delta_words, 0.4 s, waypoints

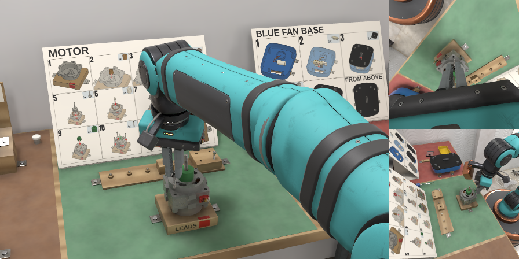R -29 508 748, 3 99 13, -98 0 21, 8. Camera 655, 1 49 87, 100 -2 0

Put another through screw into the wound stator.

R right 1 down 9 near 1 tipaway 0 close 8
